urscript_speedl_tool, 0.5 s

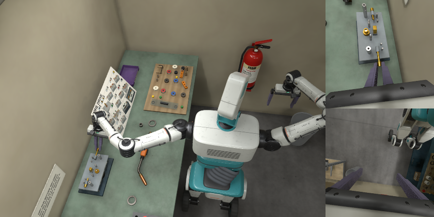R 635 1381 967, 0 100 0, -98 0 19, 128. L -530 1508 769, -22 91 -34, -97 -17 17, 14. Base. Camera 1600, -6 82 57, 100 7 0

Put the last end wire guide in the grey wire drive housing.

speedl(in_tool([0.000, 0.000, 0.000, 0.00, 0.00, 0.00]), a=5) # right
rq_move(0) # right
speedl(in_tool([0.018, -0.002, 0.005, 0.00, 0.00, 0.00]), a=5) # left
rq_move(254) # left
set_base([0.000, 0.000, 0.000])
